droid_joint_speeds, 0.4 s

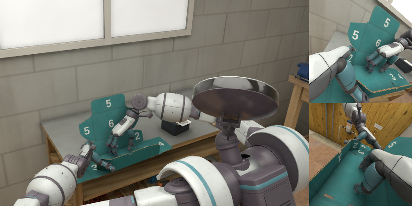R joints 109 28 -76 82 107 -69 -41, 763 45 844, -13 3 -99, -1 100 3, 60, tips 21 18 153, 30 98 155, 6 98 155. L joints 98 68 -81 114 68 -17 74, 732 157 856, 4 -82 -56, -100 -4 -1, 119, tips 21 45 129, 30 -161 129, 6 -155 136. Torso joints 328. Base. Camera -423 693 1784, 73 -51 -45, -55 -83 5

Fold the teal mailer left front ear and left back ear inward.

[0.00, 0.00, 0.00, 0.00, 0.00, 0.00, 0.00, 0.51, 0.000, 0.000, 0.000, 0.000, 0.000, 0.000, 0.002, -0.003, 0.000, 0.10, 0.03, -0.13, -0.02, 0.49, 0.08, -0.49, 0.00, 0.000, 0.000, 0.000, 0.000, 0.002, 0.002, 0.000, -0.004, -0.002, 0.000, 0.000, 0.000, 0.000]
